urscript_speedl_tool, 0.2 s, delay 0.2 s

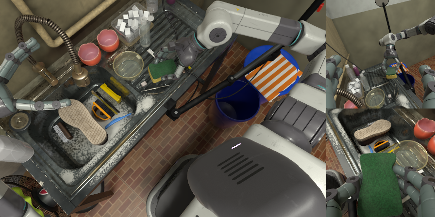R 16 669 366, -64 75 -15, -30 -7 95, 44, tips 0 -32 146, 12 28 147, -12 29 147. L -247 440 223, 85 7 52, 48 31 -82, 126, tips 0 75 145, 12 -74 147, -12 -74 147. Camera 1550, 3 95 31, 100 -3 0

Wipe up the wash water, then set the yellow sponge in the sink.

speedl(in_tool([0.033, -0.041, 0.005, 0.08, -0.01, -0.11]), a=5) # right
rq_move(197) # right
set_thumb([0.000, 0.000, 0.000]) # right
set_index([0.000, 0.000, 0.000]) # right
set_middle([0.000, 0.000, 0.000]) # right
speedl(in_tool([0.000, 0.000, 0.000, 0.00, 0.00, 0.00]), a=5) # left
rq_move(0) # left
set_thumb([0.000, 0.000, 0.000]) # left
set_index([0.000, 0.000, 0.000]) # left
set_middle([0.000, 0.000, 0.000]) # left
